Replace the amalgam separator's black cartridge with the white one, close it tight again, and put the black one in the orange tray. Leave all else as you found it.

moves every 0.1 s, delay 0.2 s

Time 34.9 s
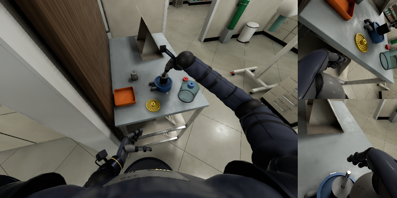C556 R526611378461591516537500593096t515491624i521602625m504605625r487605622l472603603e597591299 L497629283593517533537457418096t515512623i521394624m504394625r487393622l472396602e417607180

R500520500t500513500i500487500m500487500r500488500l500491503
R500514500t500513500i500488500m500488500r500489500l500483503e501502498
R500507500t500511500i500488500m500488500r500488500l500482502
Rt500508500i500495500m500488500r500488500l500487500
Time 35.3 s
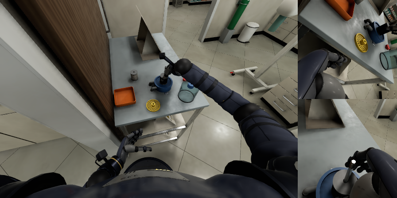C556 R526619378461591516537500593066t515507625i521588625m504590625r487591622l472595607e597594297 L497629283593517533537457418096t515512623i521394624m504394625r487393622l472396602e417607180

Rt500496500i499500500m500495500r500495500l500496500
Rt500501500i500498500m500501500r500494500l500498500
Rt500509498i500494499m500500499
Rt501517497i500491499m500498499
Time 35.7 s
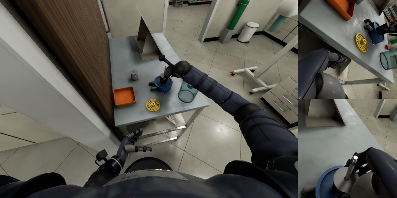C556 R526622379461591516537500593047t515515625i521577626m504577626r487575622l472575609e597594297 L497629283593517533537457418096t515512623i521394624m504394625r487393622l472396602e417607180

R500493500t501517497i500491499m500496499
R500484500t501517497i499489498m500493499r500498500l500498500
R500472500i499488498l500497500
R500463500
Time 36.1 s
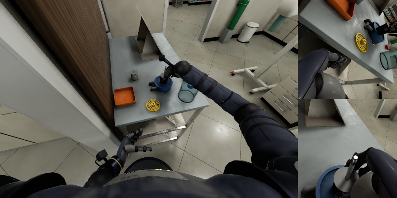C556 R526621378461591516537500593045t515517624i521577626m504578625r487572622l472574609e597594297 L497629283593517533537457418096t515512623i521394624m504394625r487393622l472396602e417607180

R500458500t501517497
R500457500
R500458500e499480513
R500459500
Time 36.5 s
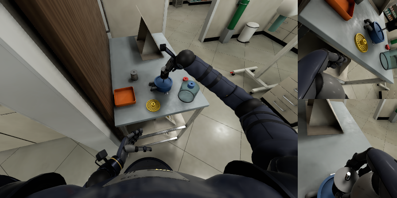C556 R526607378461591516537500593044t515517624i521576625m504577625r487570622l472572609e597589301 L497629283593517533537457418096t515512623i521394624m504394625r487393622l472396602e417607180

R499462499
R494466497500498500500
R481477492500496500500
R467487486500493500500
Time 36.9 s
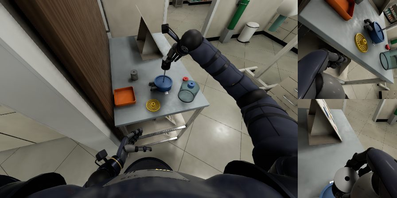C556 R526590378461591516537500593044t515517624i521576625m504577625r487570622l472572609e596581306 L497629283593517533537457418096t515512623i521394624m504394625r487393622l472396602e417607180

R455498481499492500500
R451504480499491499500e475502510
R450510479500491499500e474502509
R451513479500491500500
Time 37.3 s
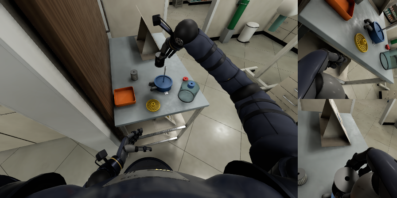C556 R514583373460591512529500596044t515517624i521576625m504577625r487570622l472572609e589579310 L497629283593517533537457418096t515512623i521394624m504394625r487393622l472396602e417607180

R452517479500491500500
R453520480500491500500
R454523481500491500500
R455527482500491500500
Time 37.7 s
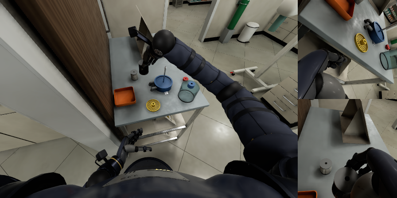C556 R492589364460591506516500599044t515517624i521576625m504577625r487570622l472572609e577582313 L497629283593517533537457418096t515512623i521394624m504394625r487393622l472396602e417607180

R459532483500491500500e477513497
R463535484500491500500e481513495
R471539487500491500500e486516492
R479541491500492500500e492517491
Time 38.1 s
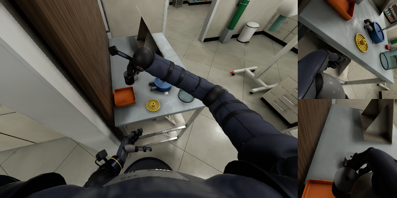C556 R473601356460592501503500600044t515517624i521576625m504577625r487570622l472572609e566587313 L497629283593517533537457418096t515512623i521394624m504394625r487393622l472396602e417607180

R489534495500495500500e498514492
R496523498500497500500e501509494
R500511500e502504497
hold
